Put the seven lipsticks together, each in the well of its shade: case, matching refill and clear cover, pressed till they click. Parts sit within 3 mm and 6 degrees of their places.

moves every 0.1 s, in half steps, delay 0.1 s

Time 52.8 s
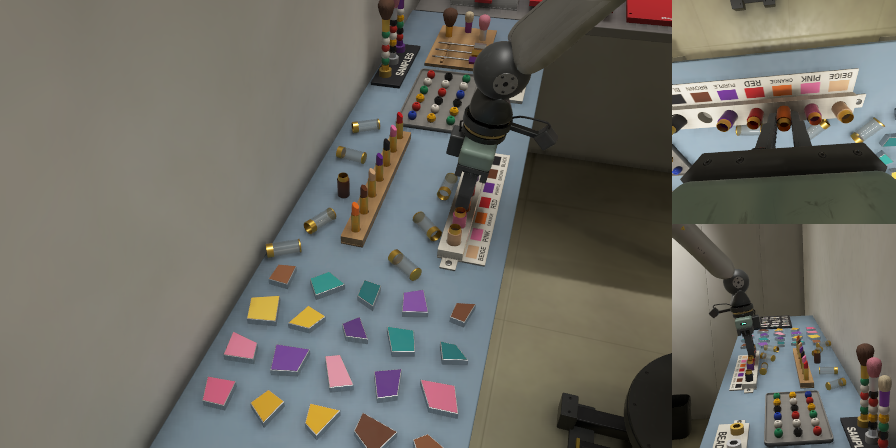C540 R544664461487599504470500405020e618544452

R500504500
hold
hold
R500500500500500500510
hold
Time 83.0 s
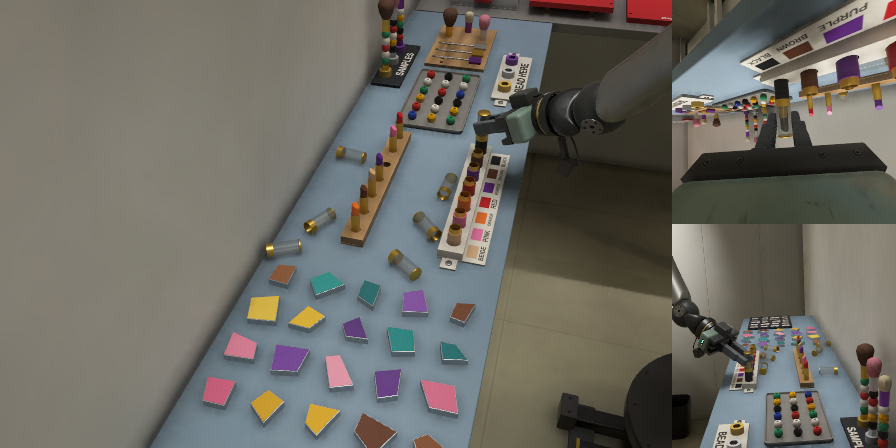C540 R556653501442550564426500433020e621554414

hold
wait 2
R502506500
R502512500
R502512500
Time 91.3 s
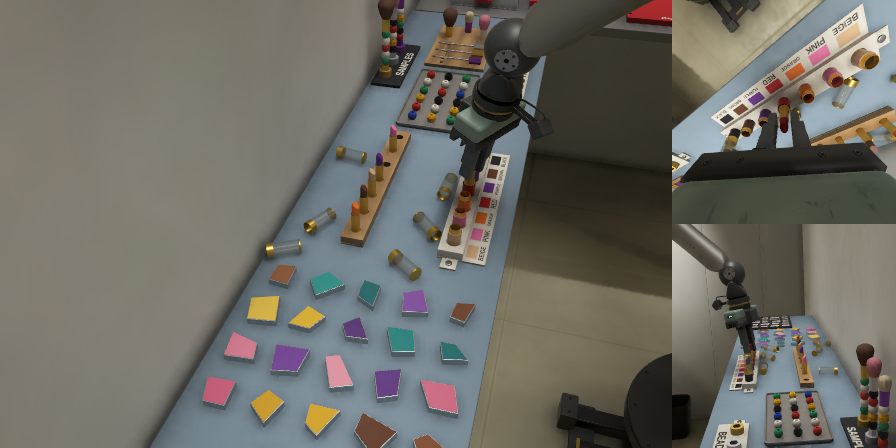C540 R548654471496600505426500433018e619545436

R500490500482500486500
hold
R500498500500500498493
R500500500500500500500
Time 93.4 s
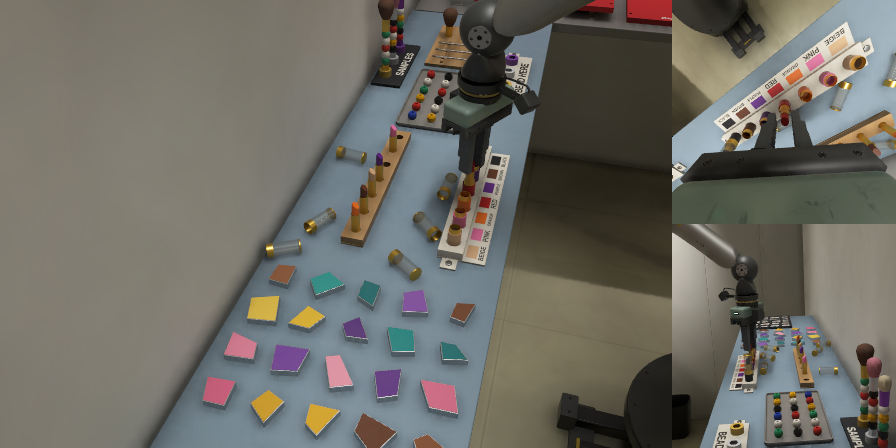C540 R548653471500600500426500433021e617546440

hold
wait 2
R494494508500488500500
R484492516500474500500
R475504523500460500500e482516519
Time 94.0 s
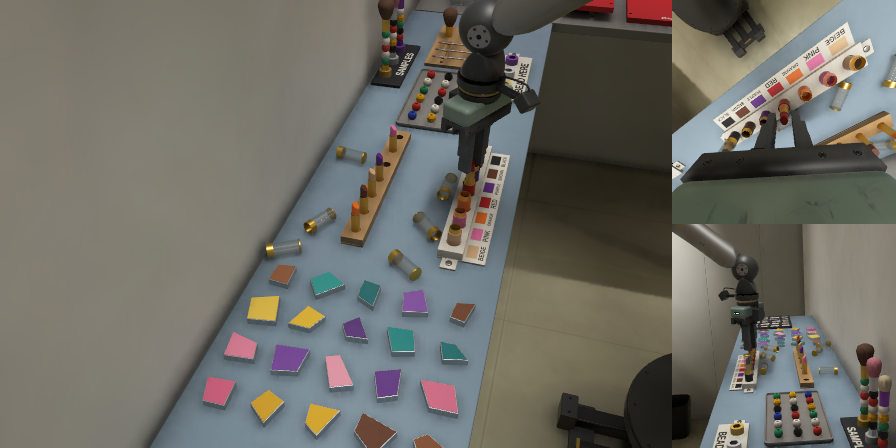C540 R547653472500600500430500428021e617546442

R469520526500450500500
R473540525500456500500
R480548519500470500540
R489538507500484502500
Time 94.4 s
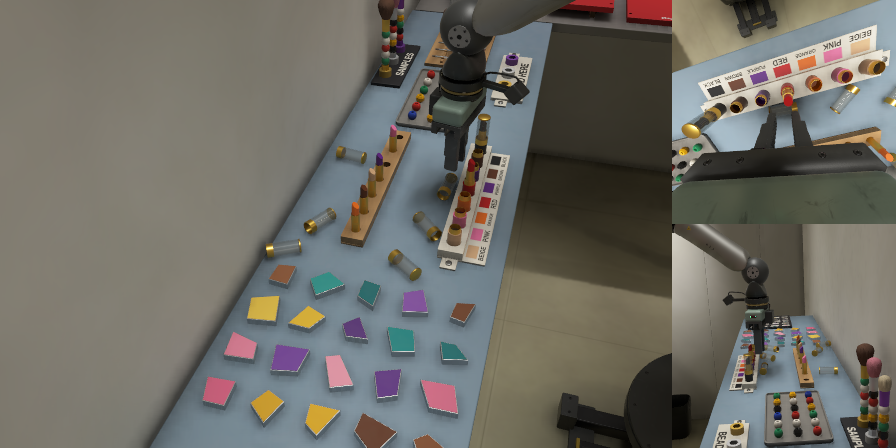C540 R541658477501600500457500410021e611553448

R496524501
R500512502500500500500
hold
R500500500
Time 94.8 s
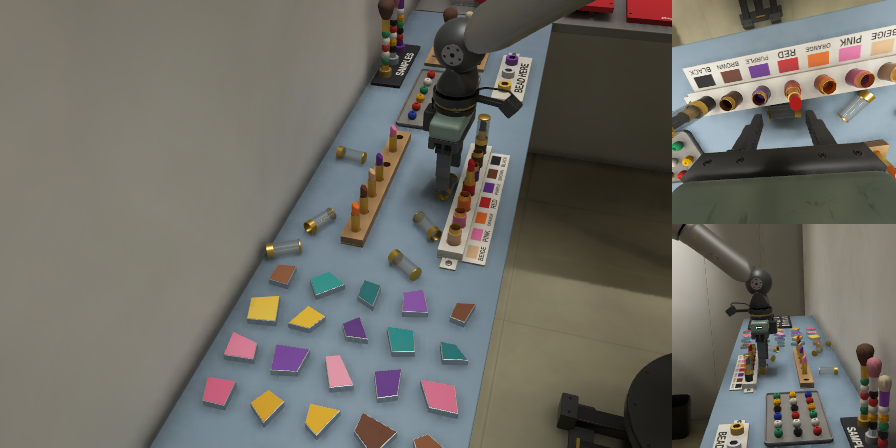C540 R540663478500600500461500408061e609555448

hold
hold
hold
R500516500500498500500
R500532500
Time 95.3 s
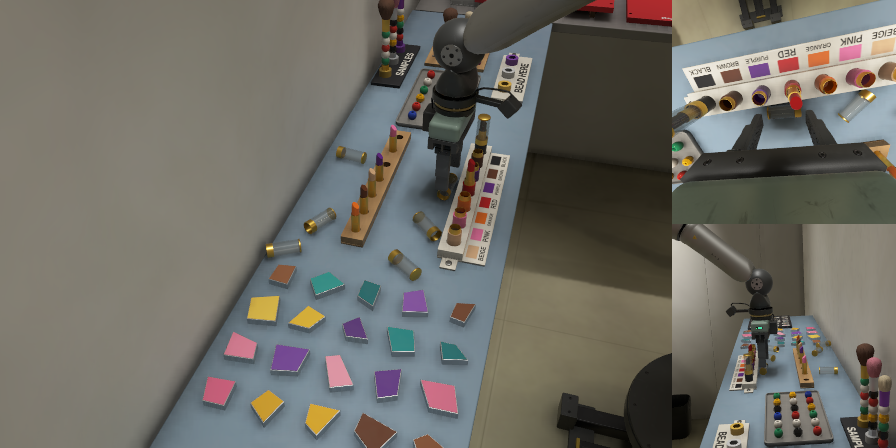C540 R540664478500600500462500408061e609555449

R500532500
R500520498
R500512498
R500506500
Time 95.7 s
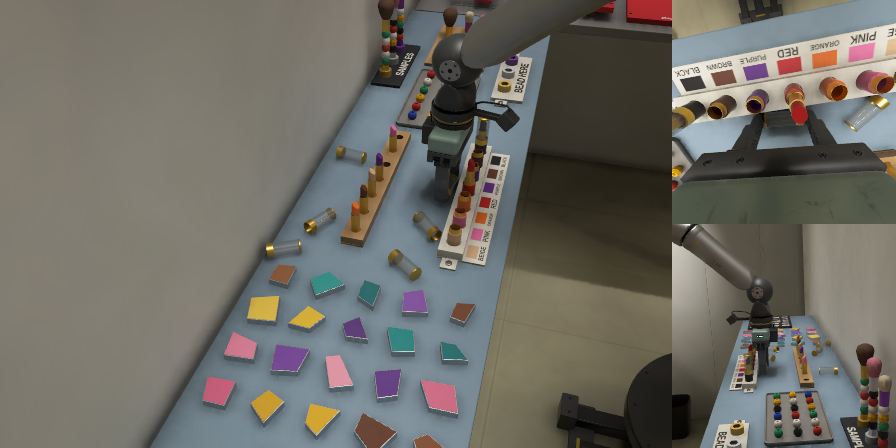C540 R540670478500600500462500408061e607558449

hold
hold
R500500500500500500460
R500500500500500500460
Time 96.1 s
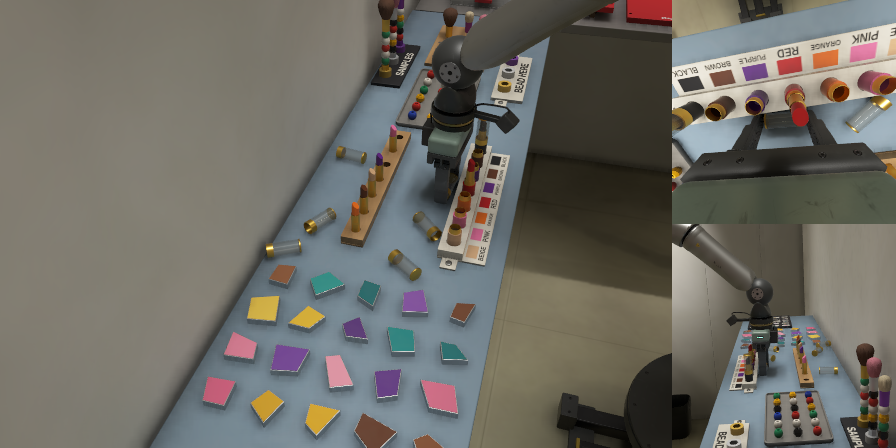C540 R540670478500600500462500408052e607558449

R500500500500500500460
R500500500500500500490
R500500500500500500490
R500500500500500500490
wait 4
R495470503
R487448507
R473476515
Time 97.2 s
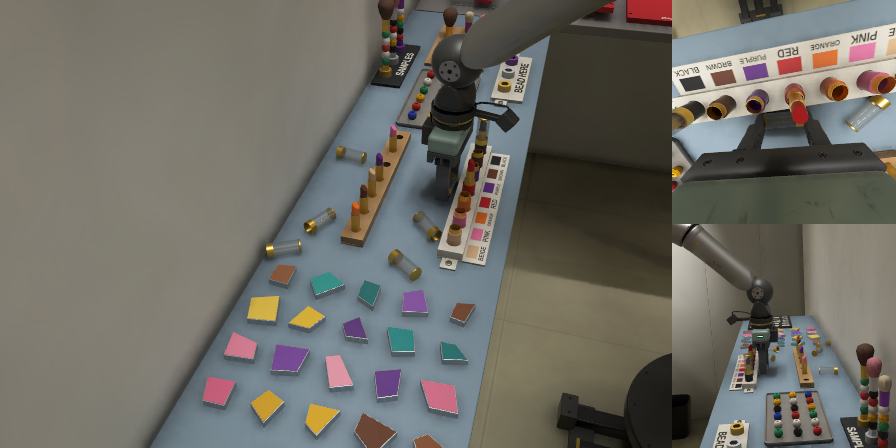C540 R539665478500600500462500408052e608556449

R464520521500502500500
R475534515
R491526504
R498516500
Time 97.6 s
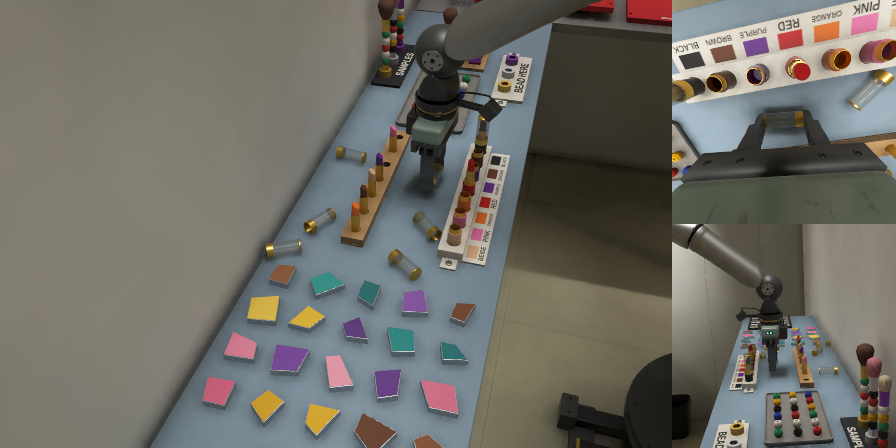C540 R533668481500600500461500408052e604562452

R500510502
hold
R500500500
hold
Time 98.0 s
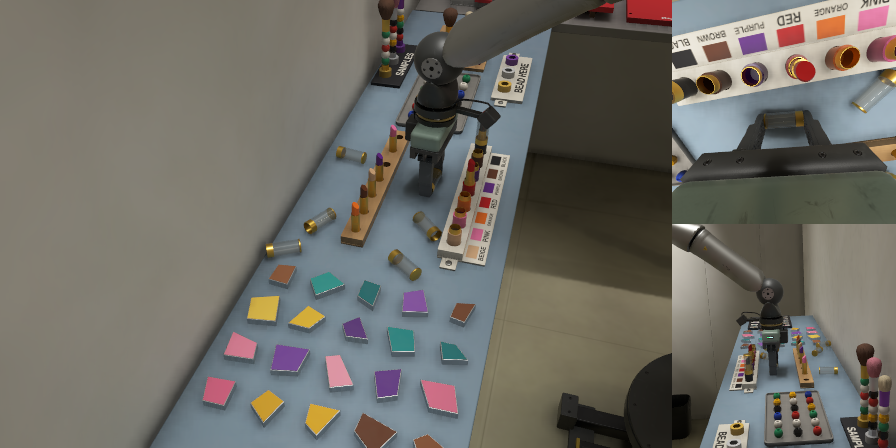C540 R533670482500600500461500408052e604563452

hold
R500500500500500500512
hold
hold
hold
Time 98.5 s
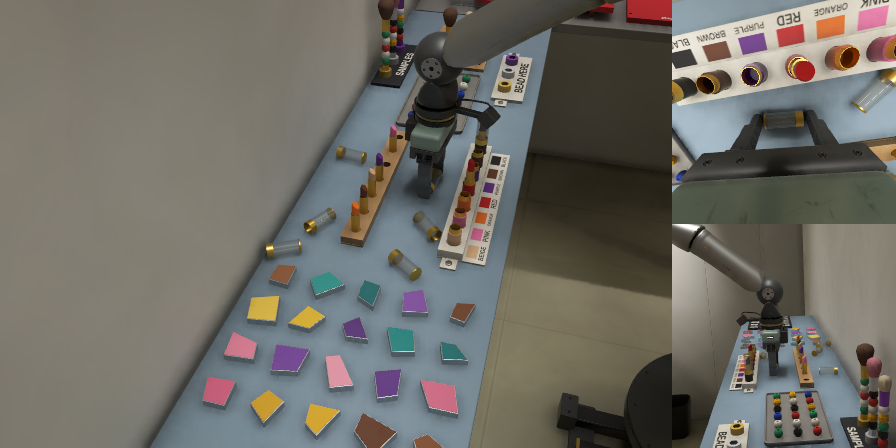C540 R533670482500600500461500408064e604563452

hold
hold
hold
hold
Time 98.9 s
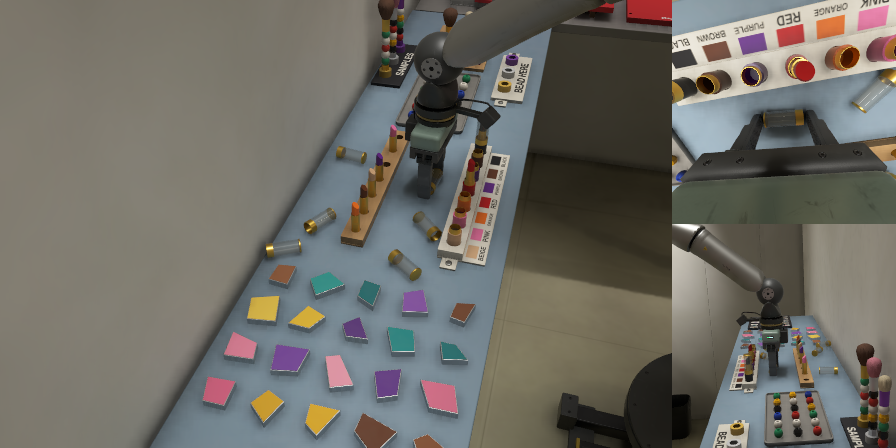C540 R533670482500600500461500408064e604563452

R500480500498510500500
R500464500492524502500
R500466500483548504500
R500478500476572504500e508486515
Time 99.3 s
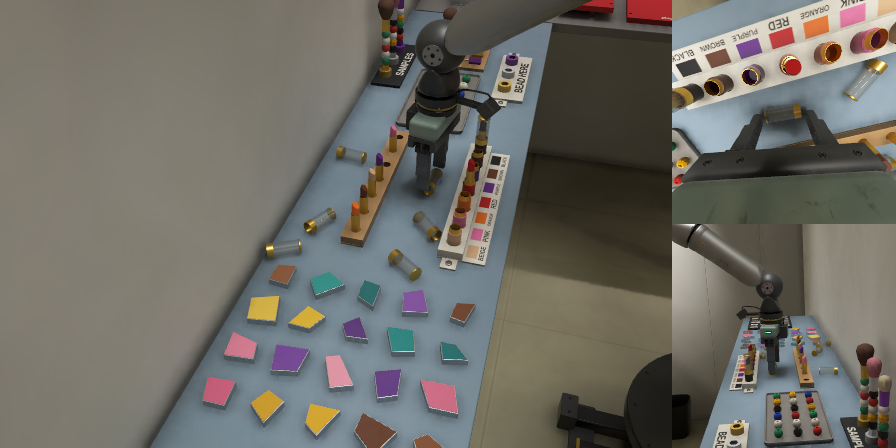C540 R533664482498600493443493418064e606559454

R500482500471582501500e506490515
R500486498468582498500
R500488500467580492500
R500490500464580488468
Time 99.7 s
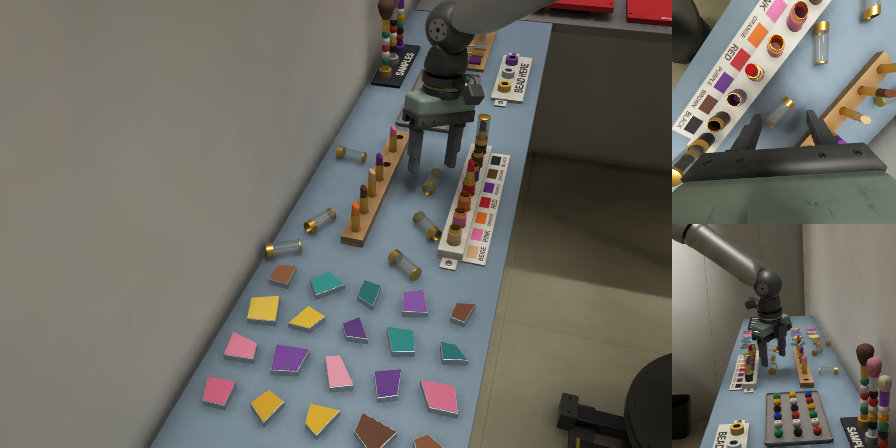C540 R533661481490596475406482470064e607558458

R500490500463578484500
R500492500463574483500
R500498498469562483500
R500506500476546485500
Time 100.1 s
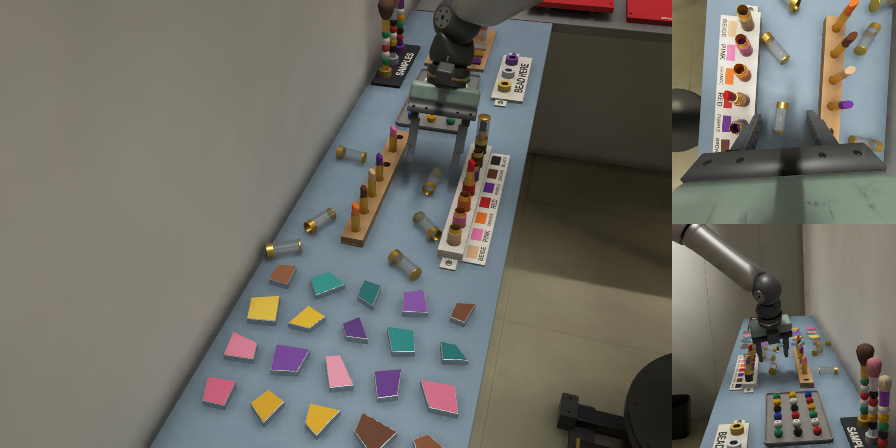C540 R533659481482589457404494528050e607558464

R500512500485526491500
R500514502
R502510500
hold
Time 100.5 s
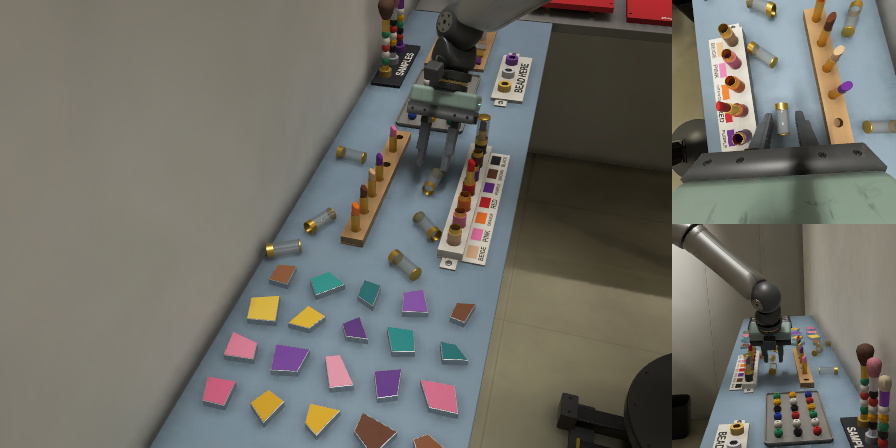C540 R533662481481587454408500539032e606560466

R500502500
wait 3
R502502501
R504508501500502500500
R504518499
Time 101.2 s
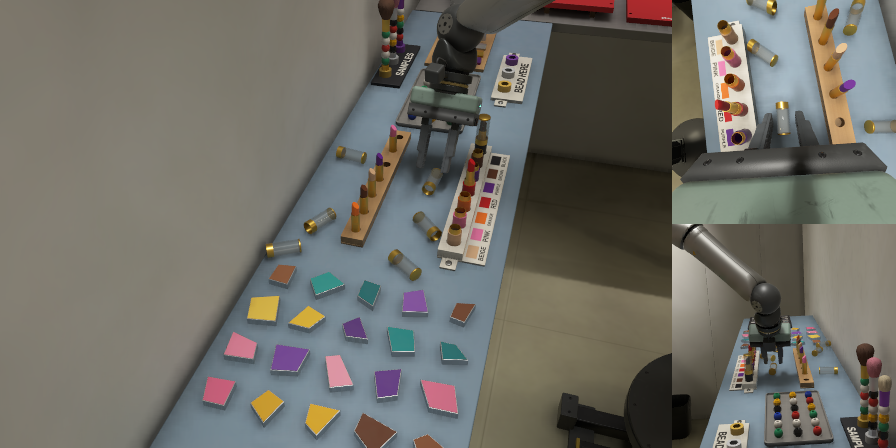C540 R534663482480587454408500540032e606560466

R502526500
R500524500e491516498
R500518500e493512496
R500512500
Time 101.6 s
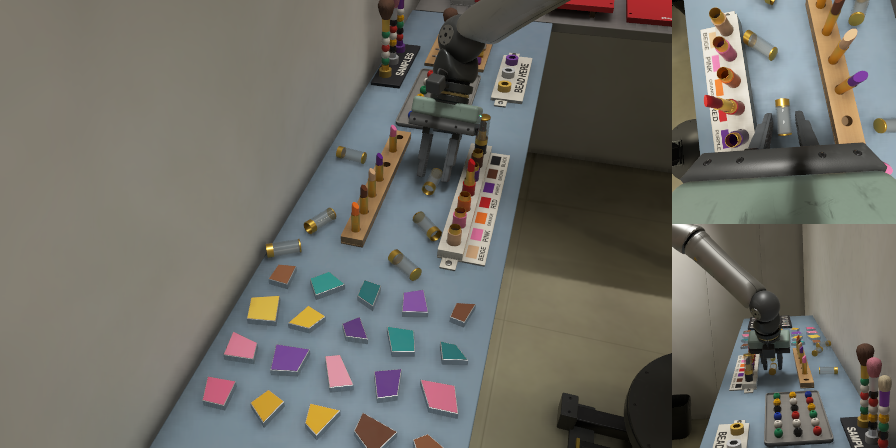C540 R534668481480587454408500540032e605563466

R499506502
hold
hold
R502500500500500500468
hold
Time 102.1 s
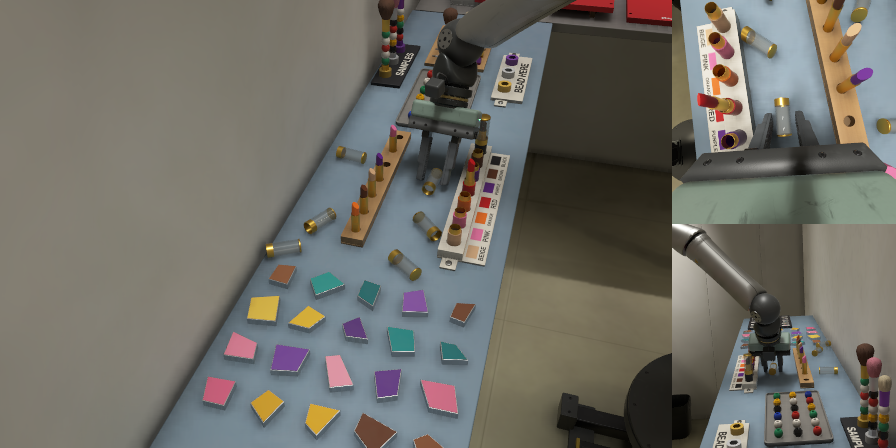C540 R534668482480587454408500540032e604563466

hold
hold
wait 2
R500470498503498503500
R501440498510494508500
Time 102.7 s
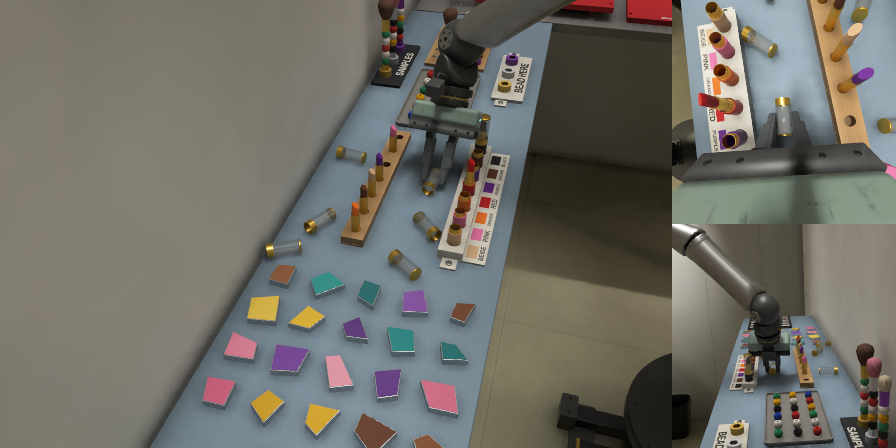C540 R534668481480587454408500540020e605561466

R511424493532482523500
R517426487555472538500
R522434482567466539500
R521450484572464534500
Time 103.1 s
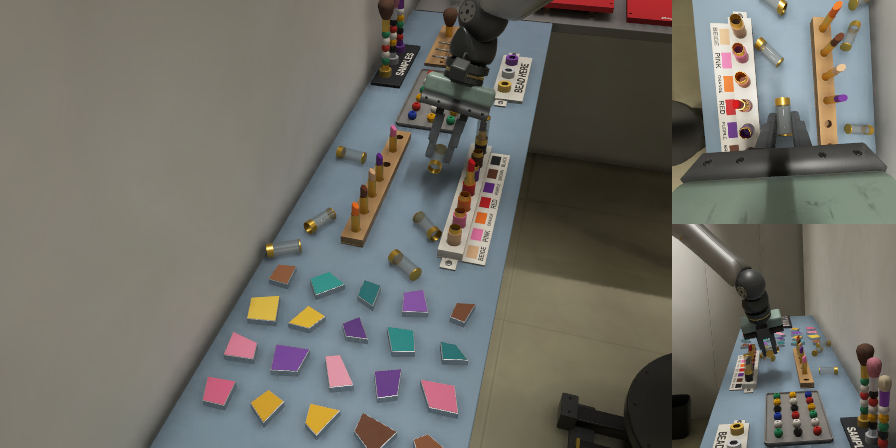C540 R537650479464592482407466515020e620541453

R519462485575466529500
R521468484578468522500
R519474485574472515500
R516480488566476508500
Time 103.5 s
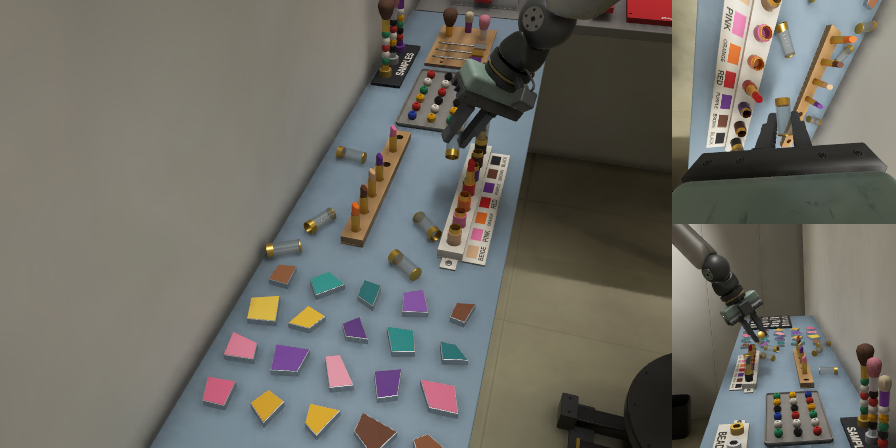C540 R541643476449585517415455473020e633533437

R514484488563480503500
R514486488562484501500
R514486488564486499500
R514486488565488494500
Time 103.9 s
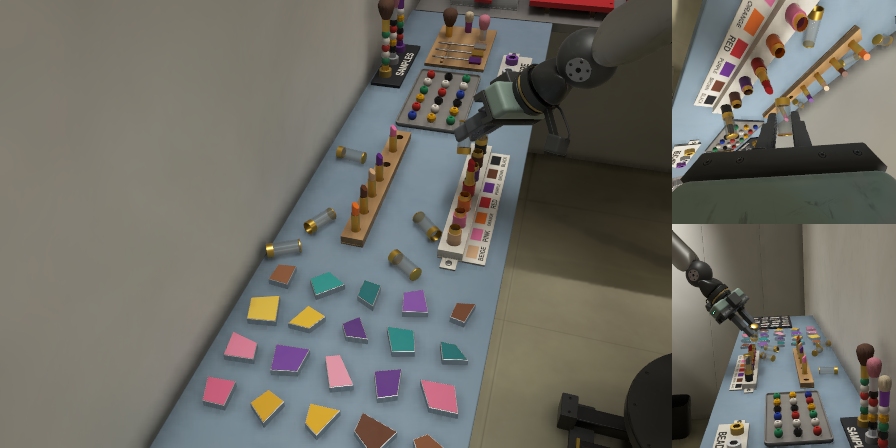C540 R545640473443568545422473443020e638545404

R509490487556490494500
R506498490540494496500
R504508499522498497500
R502514500
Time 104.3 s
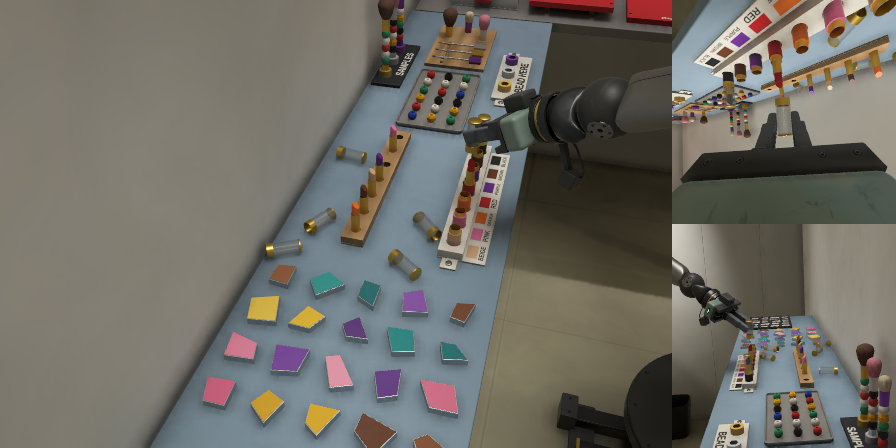C540 R547639471442551563426499433020e642567382

R500512500
hold
R500502500
hold
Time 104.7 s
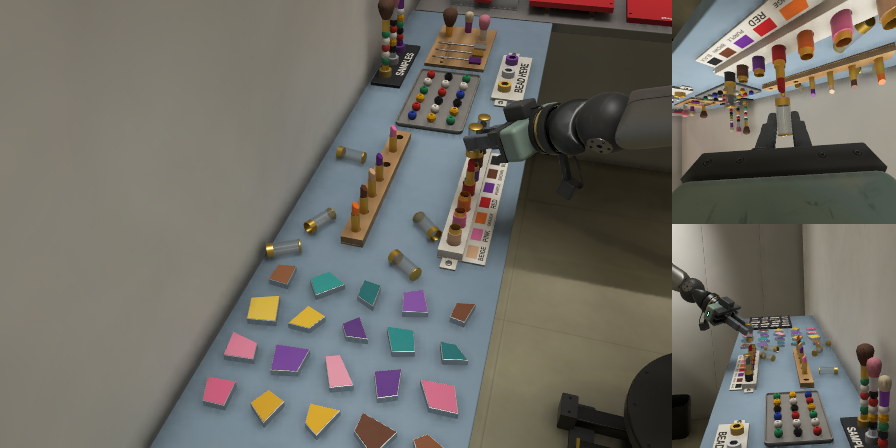C540 R547640471442550564426500433020e642569381

hold
hold
R500518500
R502536501
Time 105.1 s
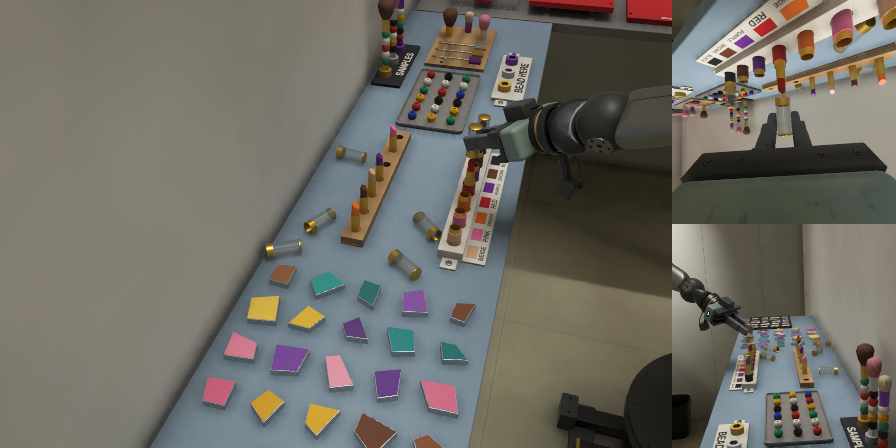C540 R547642471442550564426500433020e641569381

R500548502
R500548500
R500538498
R500522500
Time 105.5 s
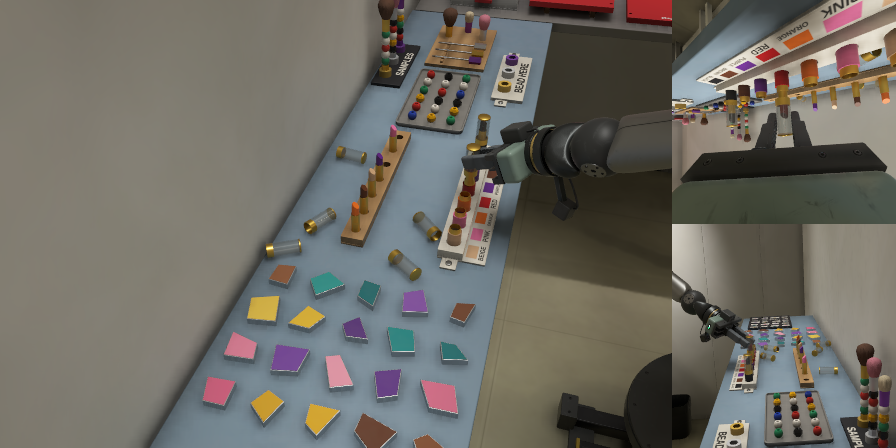C540 R547652471442550564426500433020e637575381

R500512500
R500508500
R500504500
hold
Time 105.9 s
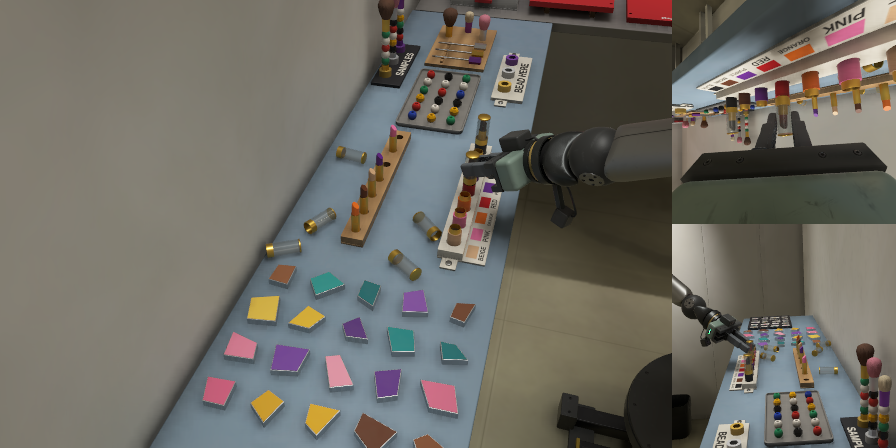C540 R547654472442550564426500433020e636575381

hold
R499510502
R497518503
R497520505
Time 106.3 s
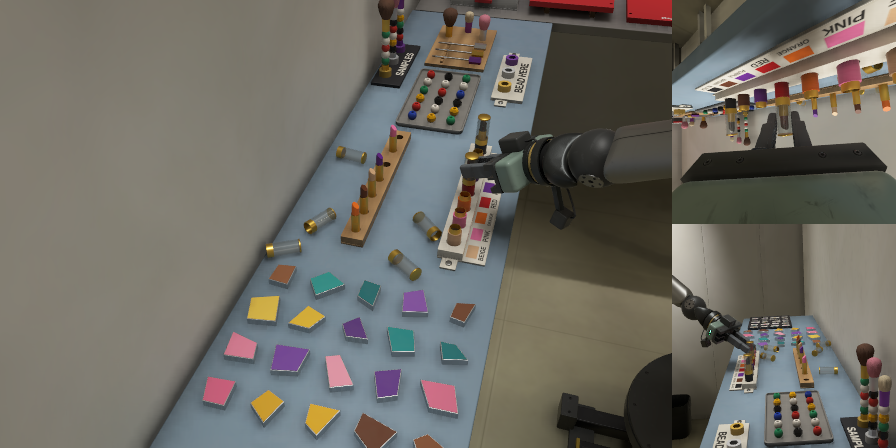C540 R547654472441549564426500433020e636576381

R497524505
hold
R497520505
R500506502497500497500
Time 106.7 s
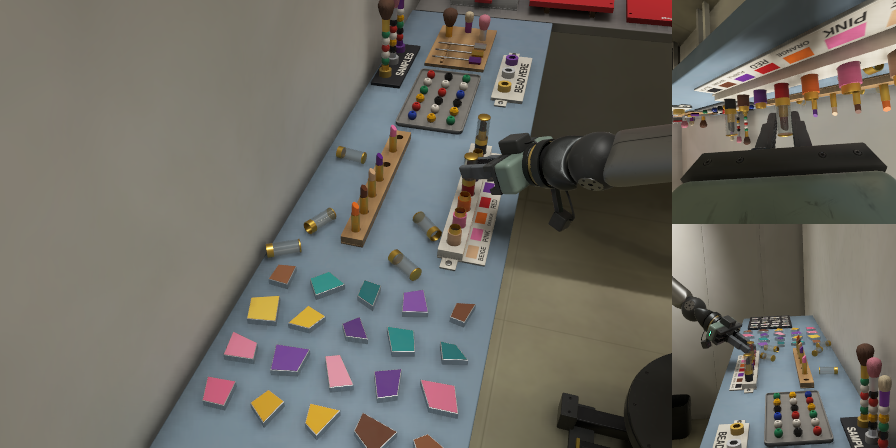C540 R547654472441549564426500433020e636577381

R504490499
R504486499
R502488500
hold
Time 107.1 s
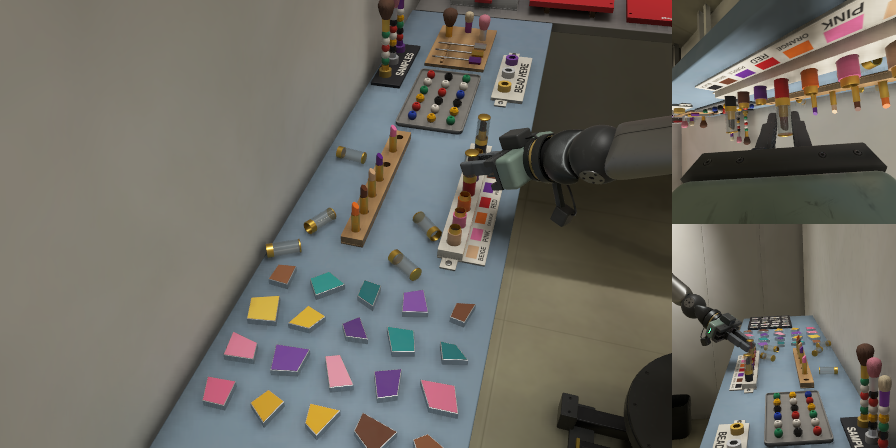C540 R547652472441550564426500433020e637574382

hold
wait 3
R502506500
R502512500
R502510500
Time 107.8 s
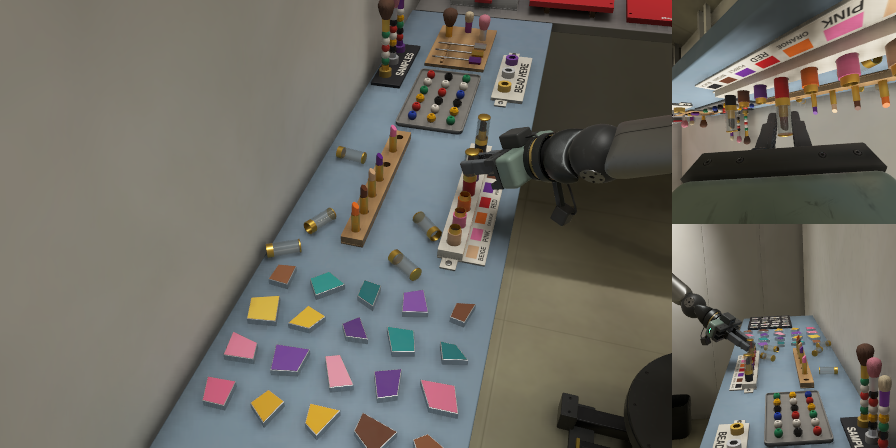C540 R547653472441550564426499433020e636575381

R502504500500500500510
hold
hold
hold
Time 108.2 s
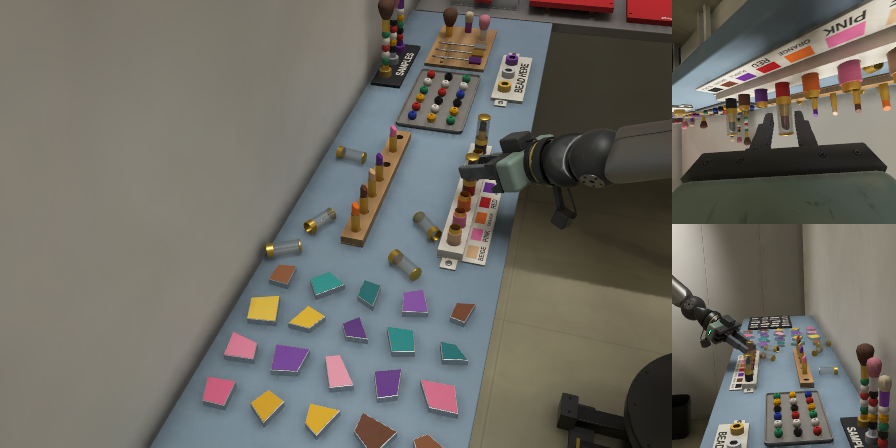C540 R547654472441550564426499432030e636575381

hold
hold
R500474500
R498446499500500498500
R487424499497498495500
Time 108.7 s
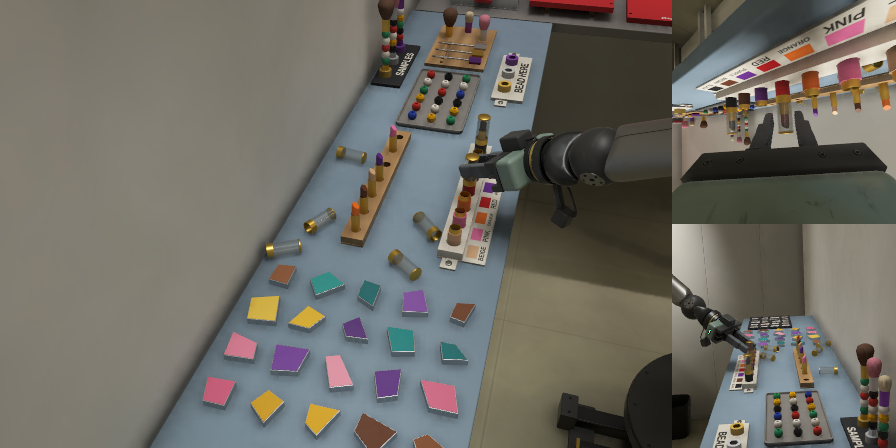C540 R547648471442550564426500432030e638572382

R467418500491496488500
R437448503482492476500
R410488502473486467500e433440603
R400514502471482466500
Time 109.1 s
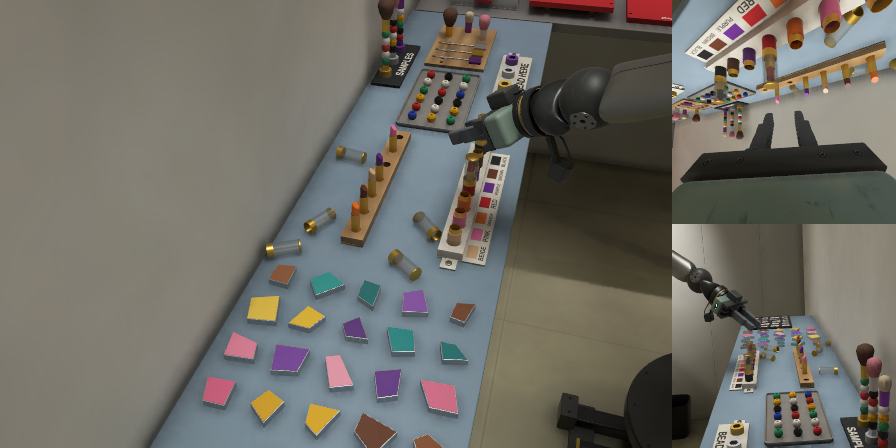C540 R537637471446564555430503429030e632557396

R403526499471482468495
R409534500472482470500
R416542500474482471500
R434542500478486479500
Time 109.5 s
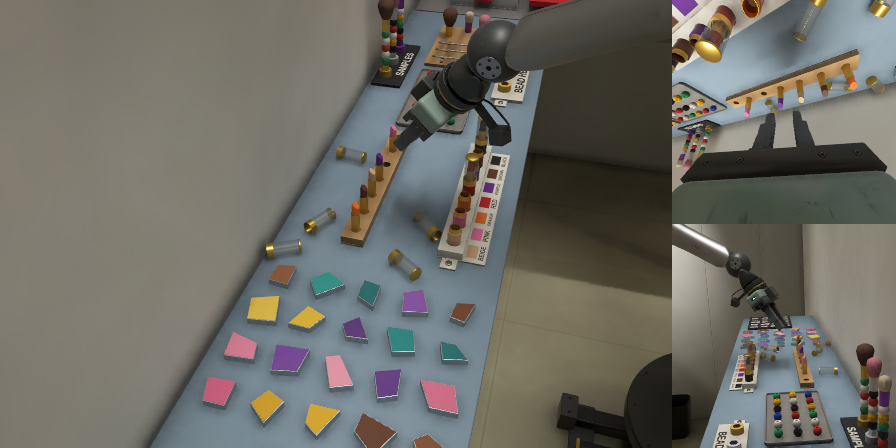C540 R514644472461587531442502419025e614560419

R452540498484490485500
R475530498490494492500
R494522500
R501512498
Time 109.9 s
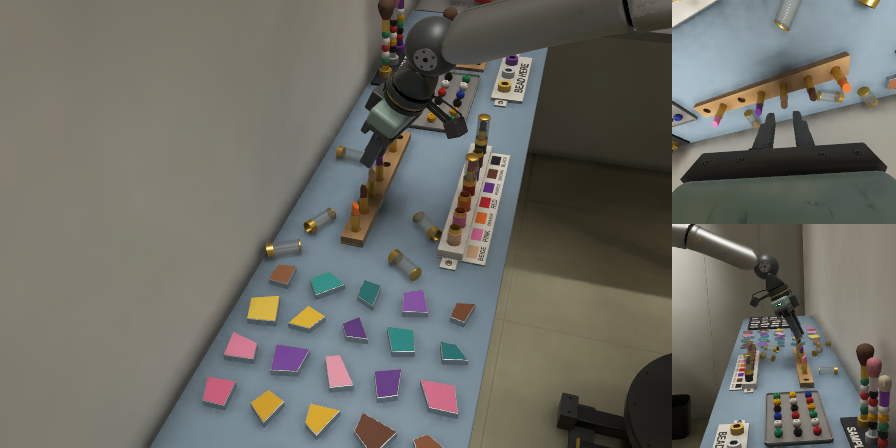C540 R507650472466591522446500416025e607566428

hold
hold
hold
hold
R498526500
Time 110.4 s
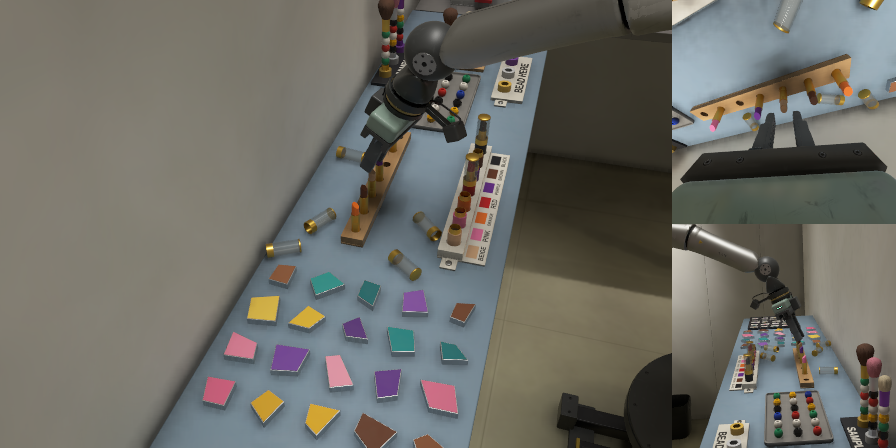C540 R508651472466591522446500416025e607566428

R498548500
R499546502
R500528502
R500516500
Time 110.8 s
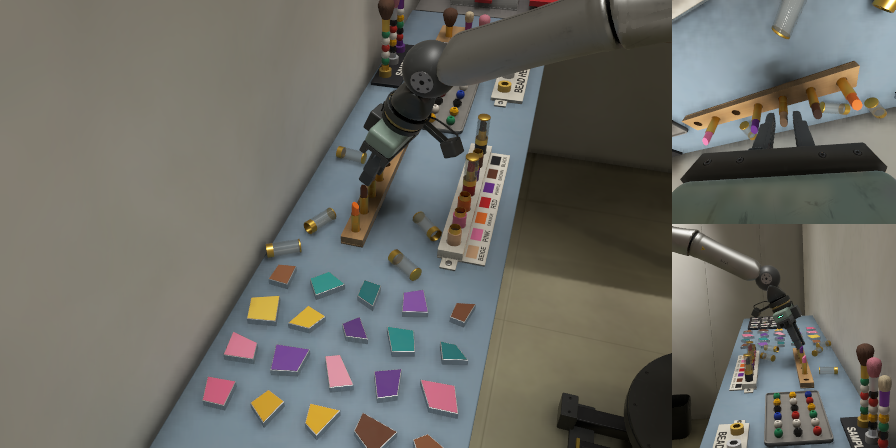C540 R507659472466591522446500416025e604570428

R500508500
R500504500
hold
R500500500500500500475
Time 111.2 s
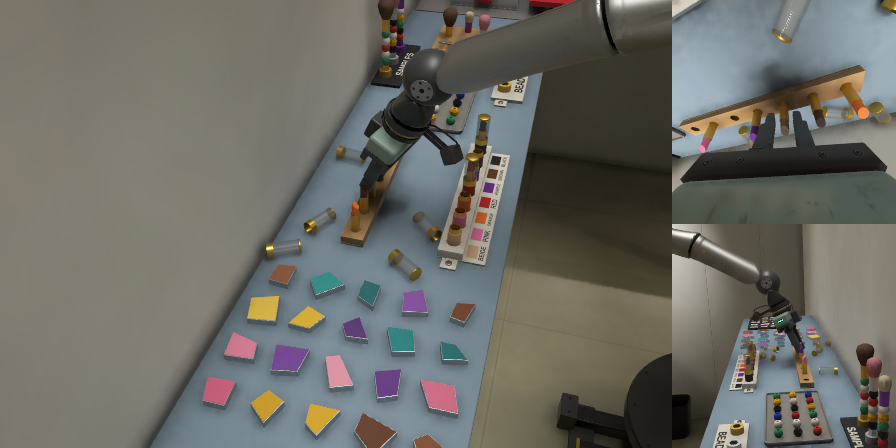C540 R507661472466591522446500416025e604570428

hold
hold
hold
hold
hold
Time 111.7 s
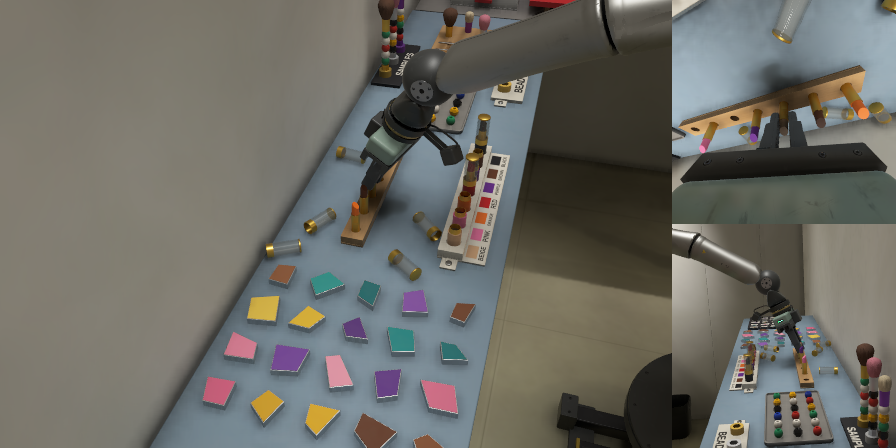C540 R507661472466591522446500416012e604570428

hold
hold
R500472500e506492492
R505446495
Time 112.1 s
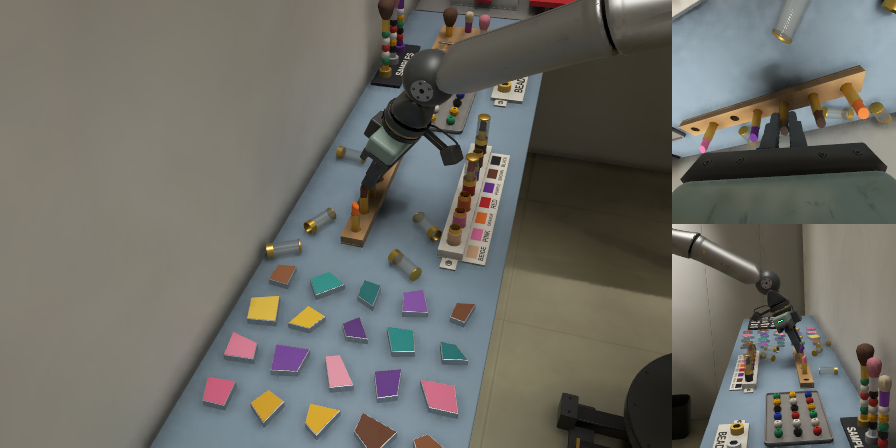C540 R507658472466591522446500416012e605570427

R528438470
R552446446
R570460427
R577478421
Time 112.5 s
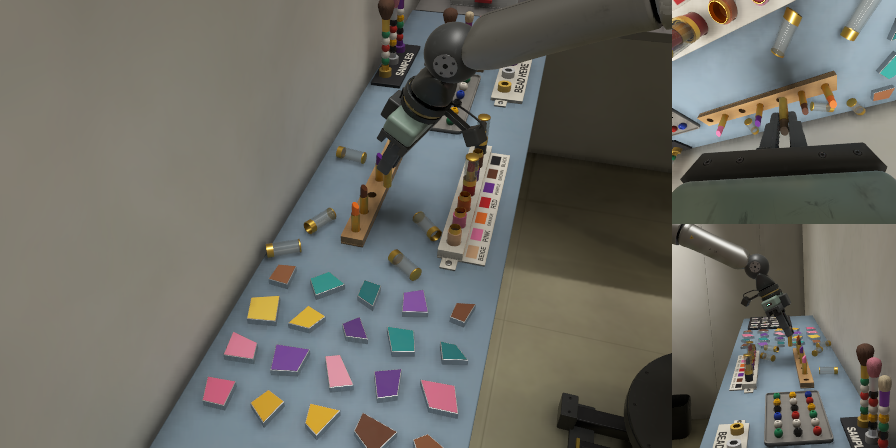C540 R517647461465591522446499416012e616557419

R579490419
R579494420
R566502434e558478451
R548510451
